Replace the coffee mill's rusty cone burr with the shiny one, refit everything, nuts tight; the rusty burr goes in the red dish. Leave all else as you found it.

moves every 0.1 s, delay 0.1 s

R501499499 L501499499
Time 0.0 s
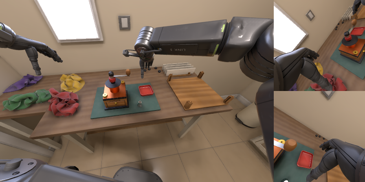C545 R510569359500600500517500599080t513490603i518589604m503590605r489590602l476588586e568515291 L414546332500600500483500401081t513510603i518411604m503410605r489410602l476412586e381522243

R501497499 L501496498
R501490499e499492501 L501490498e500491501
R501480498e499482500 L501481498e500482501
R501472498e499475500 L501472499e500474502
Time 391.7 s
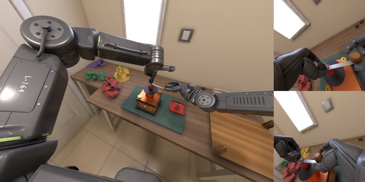C545 R543587348414536538540500592018t513518604i513561605m505536562r492534556l482533550e614531267 L522582356500600500494500400012t513477605i513445605m506462553r492464547l482465543e448520313

hold
hold
L499500499
L499499500
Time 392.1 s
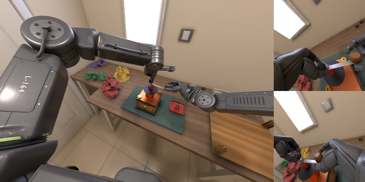C545 R543587348414536538540500592018t513518604i513561605m505536562r492534556l482533550e614531267 L522582356500600500494500400012t513477605i513445605m506462553r492464547l482465543e448520313

hold
L499498499
L500497498
L500498498
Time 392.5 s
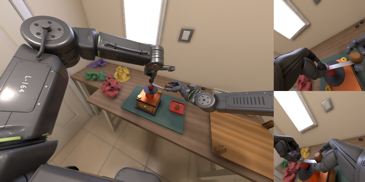C545 R543587348414536537540500592018t513518604i513561605m505536562r492534556l482533550e614531267 L522582356500600500494500400012t513477605i513445605m506462553r492464547l482465543e448520313

L500500498
L499501499
L499502499
L499502499
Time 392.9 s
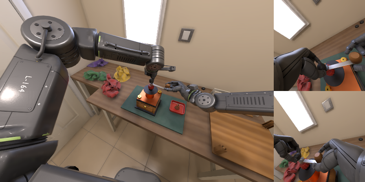C545 R543586348414536538540500592018t513518604i513561605m505536562r492534556l482533550e614531267 L522582356500600500494500400012t513477605i513445605m506462553r492464547l482465543e448520313

Lt500487496i501511497
L498502499
L498501499
L498499499
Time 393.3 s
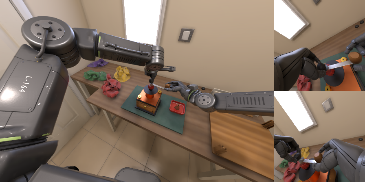C545 R543587348414536538540500592018t513518604i513561605m505536562r492534556l482533550e614531267 L522582356500600500494500400011t513477604i512445605m506462553r492464547l482465543e448520313

hold
L499500499
L499501499
L499502499
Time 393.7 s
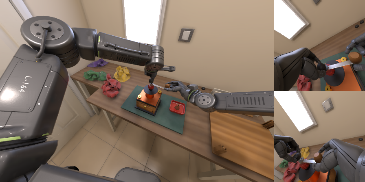C545 R543587348414536538540500592018t513518604i513561605m505536562r492534556l482533550e614531267 L522582356500600500494500400011t513477604i512445605m506462553r492464547l482465543e448520313

hold
L498501498
L497500499
L498500500
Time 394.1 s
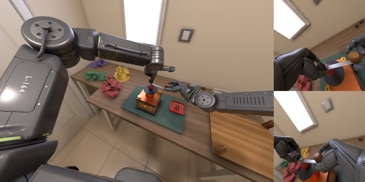C545 R543587348414536538540500592018t513518604i513561605m505536562r492534556l482533550e614531267 L522582356500600500494500400011t513477604i512444605m506462553r492464547l482465543e448520313

hold
hold
L499501500
hold
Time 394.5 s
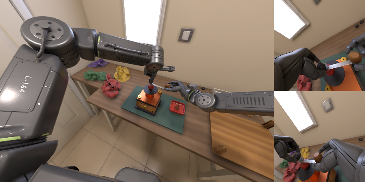C545 R543587348414536538540500592018t513518604i513561605m505536562r492534556l482533550e614531267 L522582356500600500494500400011t512477604i512445605m506462553r492464547l482465543e448520313

L498500499
L497499500
hold
L499499501
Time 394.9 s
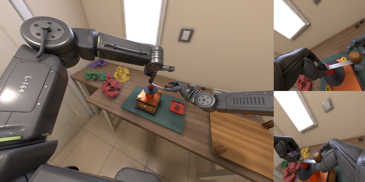C545 R543587348414536538540500592018t513518604i513561605m505536562r492534556l482533550e614531267 L521582356500600500494500400011t512477604i512445605m506462553r492464547l482465543e448520313

L500498501
L501499500
L500500498
L499501498
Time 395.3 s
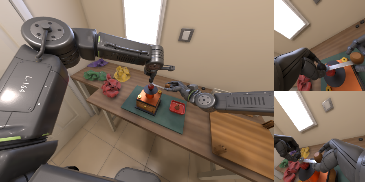C545 R543587348414536538540500592018t513518604i513561605m505536562r492534556l482533550e614531267 L522582357500600500494500400011t512477604i512444605m506462553r492464547l482465543e448520313

L499501498
L498502499
hold
L499501499
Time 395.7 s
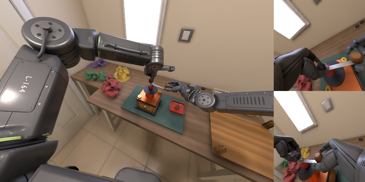C545 R543586348414536538540500592018t513518604i513561605m505536562r492534556l482533550e614531267 L522582357500600500494500400011t512477604i512444605m506462553r492464547l482465543e448521313

L500500499t502488497
L500499499
hold
L499500499
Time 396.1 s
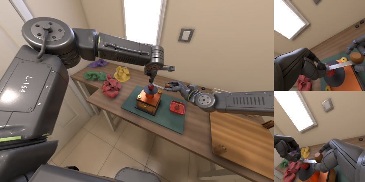C545 R543587348414536538540500592018t513518604i513561605m505536562r492534556l482533550e614531267 L522582357500600500494500400011t513477604i512444605m506462553r492464547l482465543e448521313

L499501499
hold
hold
L500500498
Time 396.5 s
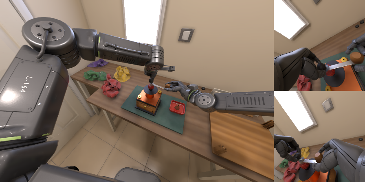C545 R543586348414536538540500592018t513518604i513561605m505536562r492534556l482533550e614531267 L522582357500600500494500400011t513477604i512444605m506462553r492464547l482465543e448521313

L501500498
L501499497
L500498497
hold
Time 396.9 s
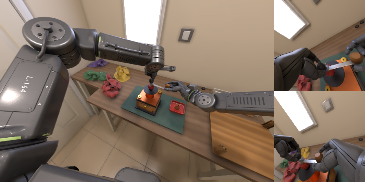C545 R543587348414536538540500592018t513518604i513561605m505536562r492534556l482533550e614531267 L522582356500600500494500400011t513477604i512444605m506462553r492464547l482465543e449520313

L499499497
L498498497
hold
hold
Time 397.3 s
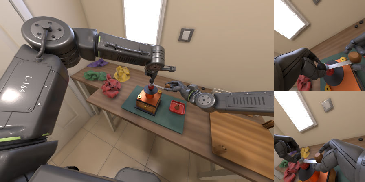C545 R543587348414536538540500592018t513518604i513561605m505536562r492534556l482533550e614531267 L522582355500600500494500400011t513477604i512444605m506462553r492464547l482465543e448520313

L499500499
L499501499
hold
L499501499
L499502499
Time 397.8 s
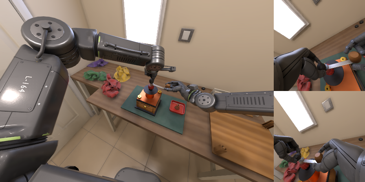C545 R543587348414536538540500592018t513518604i513561605m505536562r492534556l482533550e614531267 L522582355500600500494500400011t513477604i512444605m506462553r492464547l482465543e448520313

hold
L498501500
L498500500
L497499500
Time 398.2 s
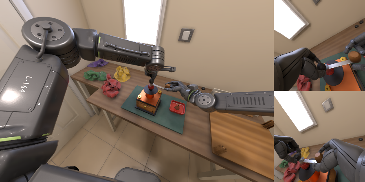C545 R543587348414536538540500592018t513518604i513561605m505536562r492534556l482533550e614531267 L522582356500600500494500400011t513477604i512444605m506462553r492464547l482465543e448521313

hold
L497499499
L497498499
hold
